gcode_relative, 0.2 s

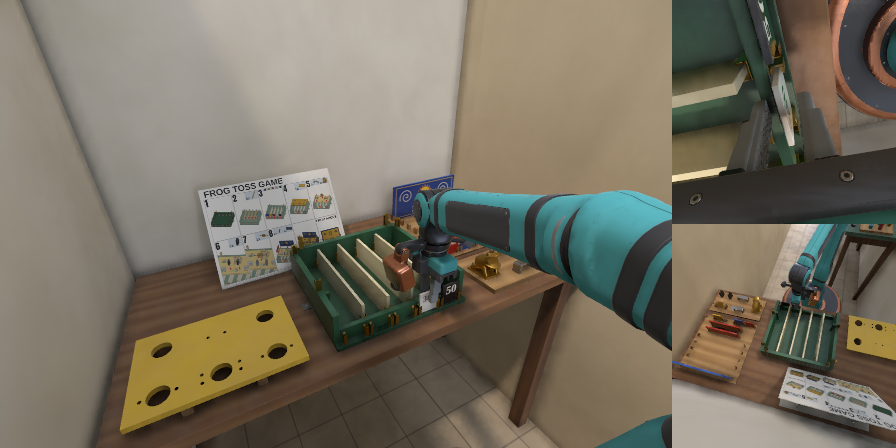R 393 -105 863, 0 1 -100, -100 2 0, 24. Base. Camera -72 333 1354, 83 -36 -43, -43 -90 -6

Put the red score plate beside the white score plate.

G4 P0
